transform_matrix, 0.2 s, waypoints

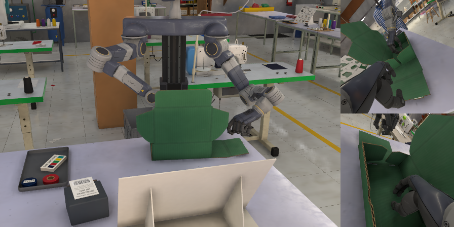R 514 -15 17, 0 0 -100, 66 75 0, 18, tips 14 29 123, 24 63 124, 6 62 124, -10 41 60, -22 40 55. L 492 252 54, 6 -21 -98, -26 94 -22, 23, tips 16 -21 106, 16 -74 107, 6 -44 73, -10 -40 65, -21 -39 59. Base. Camera 1942 -93 732, -93 3 -36, 4 100 0
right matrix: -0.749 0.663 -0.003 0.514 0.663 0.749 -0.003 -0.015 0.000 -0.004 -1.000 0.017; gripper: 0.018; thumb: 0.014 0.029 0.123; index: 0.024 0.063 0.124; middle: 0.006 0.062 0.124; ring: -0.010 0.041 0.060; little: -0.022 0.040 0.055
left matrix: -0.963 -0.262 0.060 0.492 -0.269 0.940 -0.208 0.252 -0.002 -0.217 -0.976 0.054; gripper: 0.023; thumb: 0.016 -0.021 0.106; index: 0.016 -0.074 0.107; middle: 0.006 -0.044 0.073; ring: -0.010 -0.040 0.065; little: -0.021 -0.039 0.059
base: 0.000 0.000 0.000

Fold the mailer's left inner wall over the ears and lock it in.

right matrix: -0.748 0.664 0.001 0.515 0.664 0.748 -0.001 -0.016 -0.001 0.000 -1.000 0.003; gripper: 0.003; thumb: 0.015 0.036 0.122; index: 0.024 0.062 0.124; middle: 0.006 0.061 0.124; ring: -0.010 0.042 0.058; little: -0.021 0.041 0.053
left matrix: -0.963 -0.257 0.079 0.491 -0.269 0.919 -0.289 0.269 0.002 -0.300 -0.954 0.023; gripper: 0.019; thumb: 0.017 -0.023 0.106; index: 0.017 -0.069 0.107; middle: 0.006 -0.043 0.075; ring: -0.010 -0.040 0.067; little: -0.021 -0.039 0.060
